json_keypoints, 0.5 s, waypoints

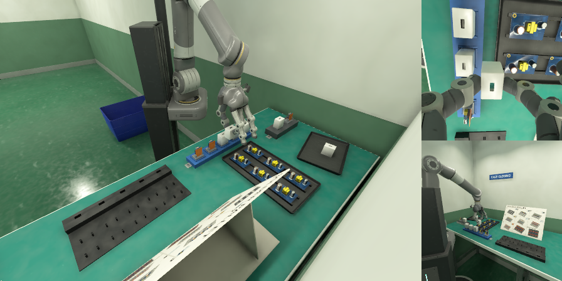R 270 -335 134, 4 -4 -100, 66 -75 5, 23, tips 0 -24 175, 30 95 176, 0 22 177, -30 95 177. Base. Camera 191 -987 564, 0 80 -61, 100 0 0
{"arm": {"points": [265.8, -331.1, 254.2, 256.0, -319.1, 133.2, 284.4, -351.7, 135.5], "thumb": [0.0, -24.3, 175.1], "index": [30.3, 95.0, 176.4], "middle": [0.0, 22.2, 177.4], "ring": [-30.3, 94.8, 176.5]}, "base": [0.0, 0.0, 0.000]}

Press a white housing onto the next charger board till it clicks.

{"arm": {"points": [186.5, -337.6, 246.5, 180.8, -330.2, 126.0, 199.1, -352.4, 127.3], "thumb": [0.0, -2.5, 165.8], "index": [30.3, 94.9, 176.4], "middle": [0.0, -12.1, 161.0], "ring": [-30.3, 94.7, 176.6]}, "base": [0.1, 0.0, 0.001]}
